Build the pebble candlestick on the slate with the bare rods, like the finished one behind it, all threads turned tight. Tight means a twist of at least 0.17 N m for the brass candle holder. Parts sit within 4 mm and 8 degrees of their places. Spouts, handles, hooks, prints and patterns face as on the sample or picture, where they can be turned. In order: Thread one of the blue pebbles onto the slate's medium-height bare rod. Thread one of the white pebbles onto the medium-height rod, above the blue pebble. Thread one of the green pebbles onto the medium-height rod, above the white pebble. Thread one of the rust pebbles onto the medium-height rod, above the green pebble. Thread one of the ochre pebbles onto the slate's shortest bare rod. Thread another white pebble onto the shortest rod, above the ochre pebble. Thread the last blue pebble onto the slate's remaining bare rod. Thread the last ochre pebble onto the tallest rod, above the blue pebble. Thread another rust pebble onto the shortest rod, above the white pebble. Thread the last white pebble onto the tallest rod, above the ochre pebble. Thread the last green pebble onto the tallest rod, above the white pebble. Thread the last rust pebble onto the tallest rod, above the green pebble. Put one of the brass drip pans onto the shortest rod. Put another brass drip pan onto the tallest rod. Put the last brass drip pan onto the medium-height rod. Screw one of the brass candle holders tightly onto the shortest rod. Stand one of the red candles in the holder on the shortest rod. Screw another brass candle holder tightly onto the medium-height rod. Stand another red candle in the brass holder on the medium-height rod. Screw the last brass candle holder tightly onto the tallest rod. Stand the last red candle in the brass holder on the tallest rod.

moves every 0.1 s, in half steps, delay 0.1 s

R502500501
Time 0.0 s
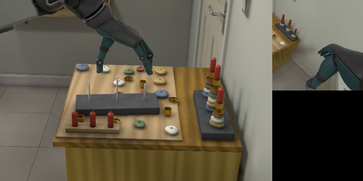C529 R499617492500600500599500512093t515490622i521603619m504605623r487605619l472601598e454578500

R502496501
R502482501e500482500
R502466501e500466500
R503452500e503452500
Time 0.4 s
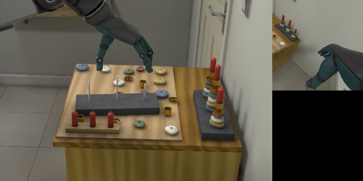C529 R499614492501600500599499512093t515490622i521603619m504605623r487605619l472601598e454577500

R502446501e501446498
R502440501e500440500
R502444501e502444501
R503452500e503452500
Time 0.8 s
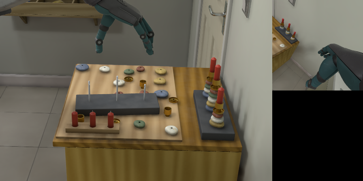C529 R499604492501600500599499512093t515490622i521603619m504605623r487605619l472601598e454566500

R502458501e500456500
R502466501e500464500
R503478503
hold
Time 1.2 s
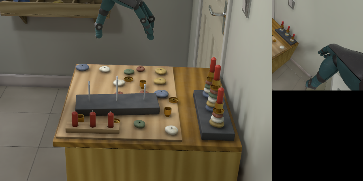C529 R499594492501600500599499512093t515490622i521603619m504605623r487605619l472601598e454556500

hold
hold
hold
hold
B496502500
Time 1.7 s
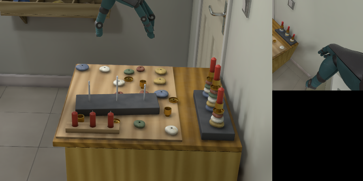C529 R499594492501600500599499512093t515490622i521603619m504605623r487605619l472601598e454556500

B486509500
B473517499
B464523499
B463523499
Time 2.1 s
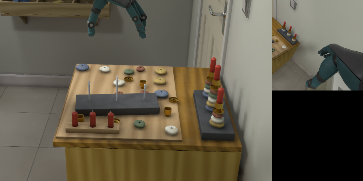C529 R491595496500600500599500512093t515490622i521603619m504605623r487605619l472602598e448555503

B469519500
B482511500
hold
hold
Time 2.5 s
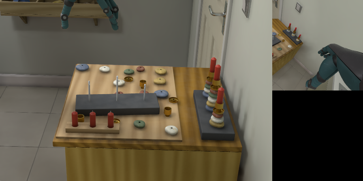C529 R478594501501600500599499512093t515490622i521603619m504605623r487605619l472602598e435556509

hold
hold
hold
hold
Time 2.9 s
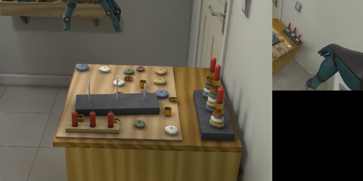C529 R479594501501600500599499512093t515490622i521603619m504605623r487605619l472602598e435555508

hold
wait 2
Ri501500500r500493502l500498501
Ri502500500m501500500r500464501l501481507
Ri502500500m502500500r501442485l504457503
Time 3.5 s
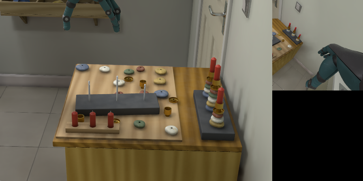C529 R479594501501600500599499512093t515490622i522603619m504605623r487600621l472600599e435555509

Rm502500500r503441464l509441481
Rr504464462l509453467
Rr503486473
Rr501498490l503494489
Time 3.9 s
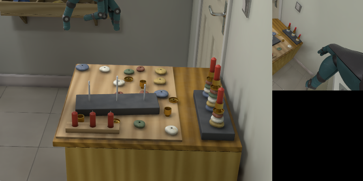C529 R479594501501600500599499512093t515490622i523603619m506605623r490535591l479539586e435555509

Rr500499495l502499494
R502506513t500504500i500497501m500496500r500499497
R503518530500498500500t500507500i500494502m500493500
R505532555500494500500t500510500i500491503m500490500
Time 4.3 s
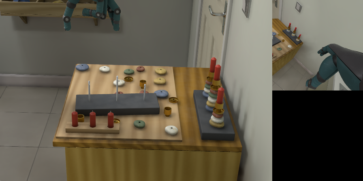C529 R479595501501600500599499512093t515491622i523603619m506604623r491532579l482533571e435556509

R507544578500490500500t500511500i500492502m500489500
R507552592500488500500t500510500i500491502m500490500
R508556597500488500500t500504500i500496501m500495500
R507558599500486500500t500503500i500497501m500497500
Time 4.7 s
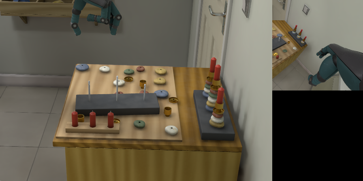C529 R480605518501600500598499519070t515505622i523591623m506590623r491532578l482533570e435564521

R507556599502484501500i500497500m500498500
R507556599502482501500t501517499i500489501m500490499r500499496l501499498
R508558600500482500500t499500500i500499500m500499500r500500499l500500501
R508558600500480500500t500497500m500502500l500500501
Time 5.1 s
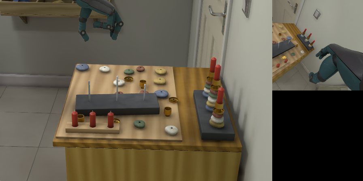C529 R481617539500600500595500530054t516514622i523583623m506583623r491531577l482532569e435574537

R507558599502480501500r500500501
R505556597502480501500t500497500
R504558599500480500500
R502556598501480498500
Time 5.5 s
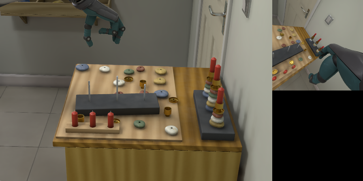C529 R482627557500600500591500542065t515508622i523587623m506587623r491532578l481532570e437585552

R498556597503480500500
R495556597502480501500
R494556598500478500500
R492558597500480500500
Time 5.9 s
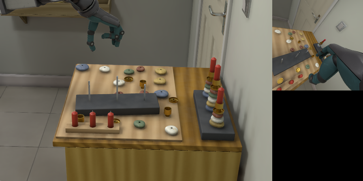C529 R481641580500600500582500557065t515507622i523588623m506587623r491531578l482532570e437595567

R489558597502480501500
R485556596502482501500
R484556597503482500500
R481556598501482498500
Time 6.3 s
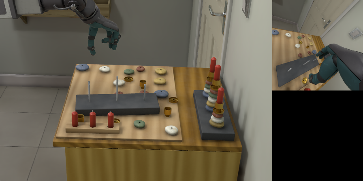C529 R478653601500600499574501568065t515507622i523588623m506587623r491531578l482532570e436605581

R478556595500484500500
R476554594502486501500
R475554592502488501500
R472554593501488498500
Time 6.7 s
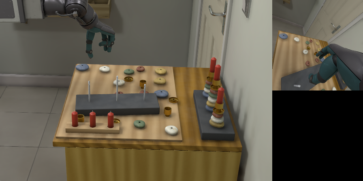C529 R474663619500600499566501575065t515507622i523588623m506587623r491531578l482532570e433615596

R469554593501492498500
R468554594502496501500
R466554593502498501500
R466554593
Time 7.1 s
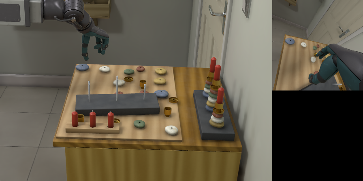C529 R466676641499600499562501579065t515507622i523588623m506587623r491531578l482532570e428624612

R468552591
R468552591
R466554590
R466554590
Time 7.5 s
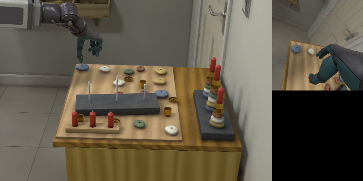C529 R459688661500600499561501579065t515507622i523588623m506587623r491531578l482532570e422633627

R468554591
R470552588
R471552581
R477546562
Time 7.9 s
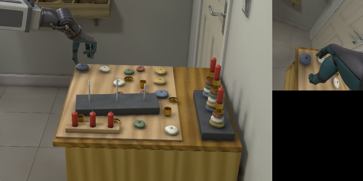C529 R452699680500600500561501579065t515507622i523588623m506587623r491531578l482532570e417642643

R486536541
R493524520
hold
hold
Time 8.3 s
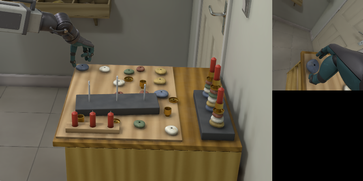C529 R449705688500600500562500579065t515507622i523588623m506587623r491531578l482532570e414649651

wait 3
R503500497
hold
hold
R503502497
R504514498
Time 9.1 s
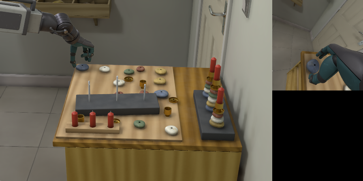C529 R449706688500600500561500579065t515507622i523588623m506587623r491531578l482532570e414649651

R504528498
R504530498
R504524498
R503520500
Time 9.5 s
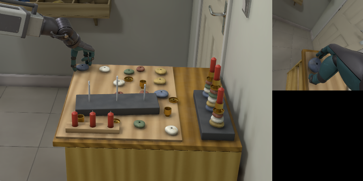C529 R449710688500600500561500579065t515507622i523588623m506587623r491531578l482532570e415653651

R503516500
R501514498
Rm500501500
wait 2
R503506500
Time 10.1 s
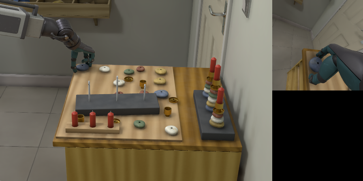C529 R449712688499600500562501579065t515507622i523588623m506588622r491531578l482532570e415654651

R503500500m501501501
R501498498
hold
Rm500501501
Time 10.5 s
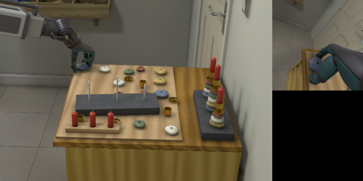C529 R450712688500600500562500579066t515507622i523588623m507588623r491531578l482532570e415654651

hold
Rt500502500i500498500m500499500
Rt500505500i500495500m500495499
Rt500505500i500495500
Ri500495500m500495500
Ri500495500m500495500
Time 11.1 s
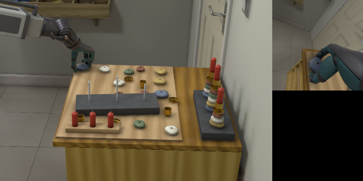C529 R449712688500600500561500579058t515510622i523583623m507584623r491531578l482532570e415654651

Rt500502500i500495500m500495500
Rt500503500i500495500m500495500
Rt500504500i500495500m500495500
Rt500501500i501500500m500499500
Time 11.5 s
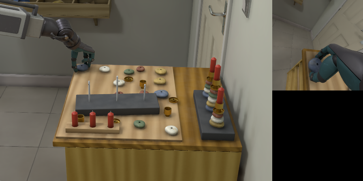C529 R449712688500600500561500579051t515512622i523577623m507579623r491531578l482532570e415654651

Rt500508499i500498500m500497499r500499498l501500499
Rt501514497i499495499m499494498r500499496l502499496
Rt501517497i499492499m499492498r500499496
Rm500491498r500499496l502499496
Rt500516497i499490499m500490498r500499496l502499496
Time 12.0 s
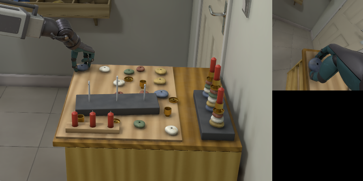C529 R449712688500600500561500579048t516515622i523577623m506579623r492530575l483531567e415654651

Rr500499496l501499496
Ri499491499r500499496l501499496
Rt501517497r500499496l501500497
R501498498r500499496l501500497
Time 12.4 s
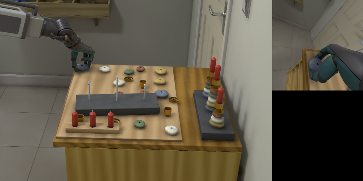C529 R449712688500600500562500579048t515514622i523576623m506578623r492529570l484530561e415654651

R503486497r500499496
R505474491r500499496
R515462471r500500496l500501499
R524458449
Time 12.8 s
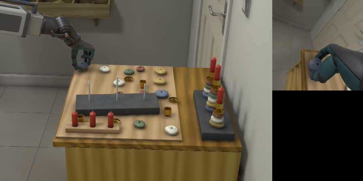C529 R450708687500600500561500579048t515514622i523576623m506578623r492528567l484530558e415652650

R535456427
R541460414
R543462405
R542466404
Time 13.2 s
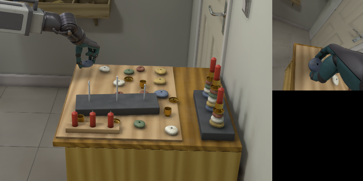C529 R457699671500600501561500579048t515514622i523576623m506578623r492528565l483531557e420645639

R537466403
R532466400
R524466396
R519466397
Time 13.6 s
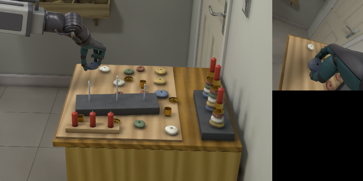C529 R464692651500600501561500579048t515514622i523576623m506578623r492528565l483531557e426639623

R512466396
R506466396
R502468395
R500470397
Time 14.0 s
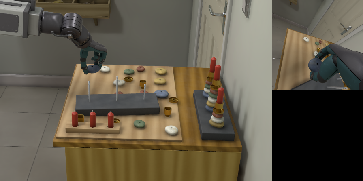C529 R466686632500600501561499579048t515514622i523576623m506578623r492528565l483531557e427633606

R499476401
R498482411
R499498435
R500510463
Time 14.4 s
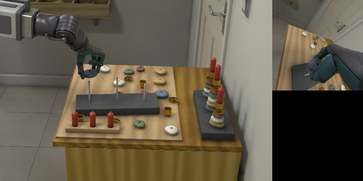C529 R466680611500600501561499579048t515514622i523576623m506578623r492528565l483531557e427629589

R502510483
hold
hold
hold
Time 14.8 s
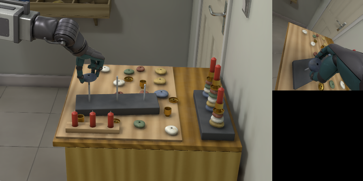C529 R466682606500600500561500579048t515514622i523576623m506578623r492528565l483531557e427630585

hold
R502502501
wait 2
R502500501
hold
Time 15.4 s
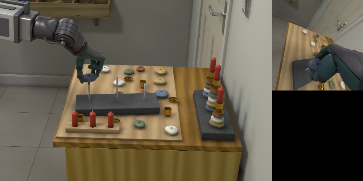C529 R466682606500600500561500579048t515514622i523576623m506578623r492528565l483531557e427630586

hold
R503502497500500503500
R504506495499500504500
R503508497499500504500
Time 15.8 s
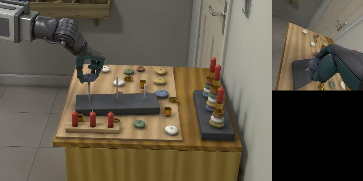C529 R466682606499600500561501579048t515514622i523576623m506578623r492528565l483531557e427630586

R501508498
R501506498
R503504500
R503504500
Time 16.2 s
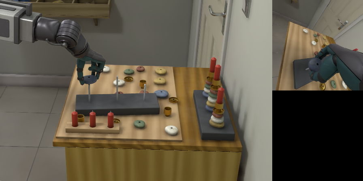C529 R466684606497600499561502579048t515514622i523576623m506578623r492528565l483531557e428631585

R501506498
R501504498
hold
hold
